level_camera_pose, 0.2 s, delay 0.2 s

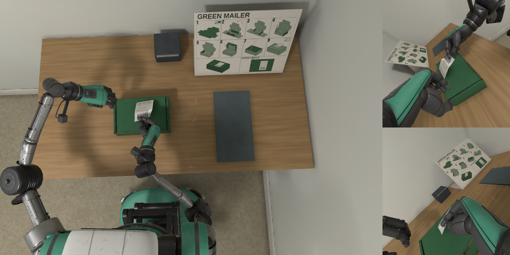R -204 990 220, -60 36 72, 78 4 63, 0, tips 7 54 118, 19 41 120, 6 46 63, -10 43 56, -22 42 51. L -345 977 268, 0 100 0, -100 0 -6, 26, tips 15 -26 124, 21 -67 126, 4 -67 126, -12 -68 122, -27 -70 109. Base. Camera 1928, 0 98 18, 100 0 0
R449748305440536572578504563000t500500500i500500500m500500500r500500500l500500500 L414744317500600500400500494026t500500500i500500500m500500500r500500500l500500500 B500500500

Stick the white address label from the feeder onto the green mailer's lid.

R449753304441543568576501565001t510507498i501495497 L427747318500600500400500494013t500492499i500507499m500506499r500504500l500505500
